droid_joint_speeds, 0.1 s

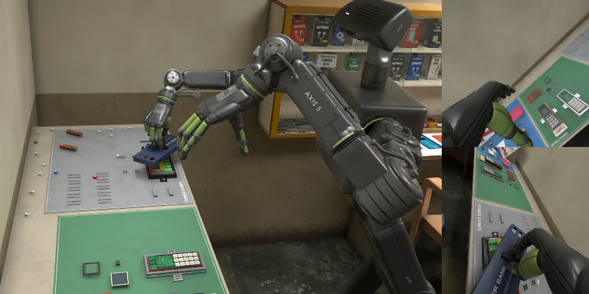R joints 66 55 -65 57 110 -71 -68, 554 -397 90, 0 -1 -100, 49 87 -1, 9, tips 15 32 124, 24 55 126, 7 55 125, -10 43 56, -22 42 51. L joints 112 66 -70 108 86 -98 41, 445 309 413, 0 0 -100, -100 0 0, 96, tips 15 12 123, 21 -106 124, 4 -106 125, -13 -107 122, -28 -104 102. Torso joints 471. Base. Camera 543 1200 840, -11 -90 -43, -99 9 7

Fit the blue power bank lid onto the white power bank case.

[0.00, 0.00, 0.00, 0.00, 0.00, 0.00, 0.00, 1.00, 0.000, 0.000, 0.000, 0.000, 0.000, 0.000, 0.000, 0.000, 0.000, 0.000, 0.000, 0.000, 0.000, 0.000, 0.000, 0.00, 0.00, 0.00, 0.00, 0.00, 0.00, 0.00, 0.00, 0.000, 0.000, 0.000, 0.000, 0.000, 0.000, 0.000, 0.000, 0.000, 0.000, 0.000, 0.000, 0.000, 0.000, 0.000, 0.000, 0.000, 0.000, 0.00]
